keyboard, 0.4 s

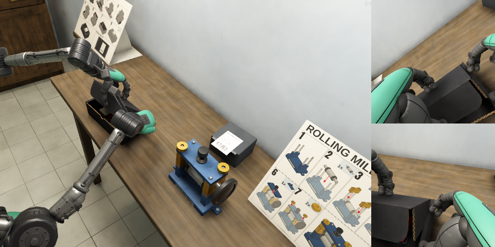R -128 664 675, -42 81 42, 77 8 63, 56, tips 16 12 124, 24 82 125, 6 82 125, -10 40 66, -22 39 60. L -202 613 746, -8 100 -6, -70 -10 -70, 58, tips 15 -9 125, 24 -82 125, 6 -82 125, -10 -40 66, -21 -39 59. Base. Camera 1559, 5 69 72, 100 -7 0

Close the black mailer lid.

L> d2 f13 i2 l2 x19 thumb 1 -7 0 index 0 4 1 middle -1 2 0 ring 0 0 -4 little 0 0 -3
